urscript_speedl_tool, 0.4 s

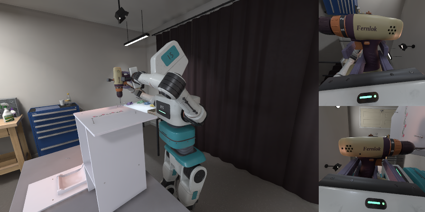R -225 17 940, 53 0 -85, 10 99 6, 90. L -217 -1 996, -43 -3 90, -16 -98 -11, 47. Base. Camera 703, -1 22 98, 100 3 0

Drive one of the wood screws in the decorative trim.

speedl(in_tool([-0.001, -0.008, 0.001, 0.00, 0.00, -0.02]), a=5) # right
rq_move(75) # right
speedl(in_tool([-0.001, 0.008, 0.000, 0.00, 0.00, 0.01]), a=5) # left
rq_move(182) # left
set_base([0.000, 0.000, 0.000])
